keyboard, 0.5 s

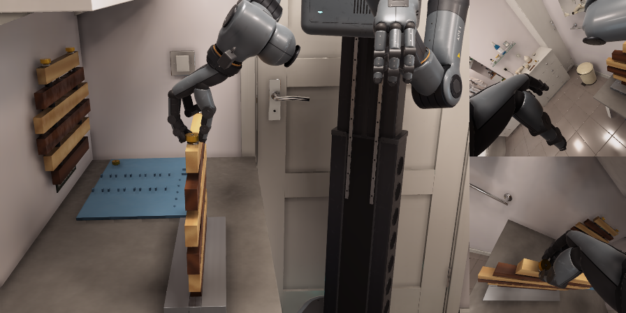R -83 275 918, 1 100 1, -94 0 34, 17, tips 16 28 124, 25 63 125, 6 59 124, -14 43 56. L 265 162 918, 0 100 0, 23 0 97, 96, tips 17 13 122, 29 -106 123, 6 -107 125, -18 -107 121. Camera 627, -1 33 94, 100 2 0

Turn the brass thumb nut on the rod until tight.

R> a2 r1 w1 q40 z13 thumb -2 -14 1 index 1 12 1 middle 0 11 1 ring 0 -1 2
